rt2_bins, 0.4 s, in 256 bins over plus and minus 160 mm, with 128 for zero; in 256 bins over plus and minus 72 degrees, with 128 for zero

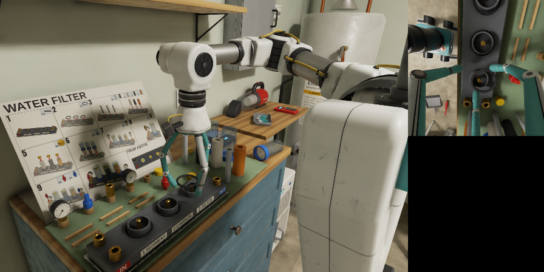R 374 -5 81, 2 0 -100, 95 -30 2, 66, tips 0 -39 200, 35 20 200, -34 20 199. Base. Camera -37 363 433, 66 -65 -38, -70 -71 2

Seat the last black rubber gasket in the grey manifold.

0 126 126 125 128 128 129 160 128 128 128 128 128 128 128 128 128 128 128 128
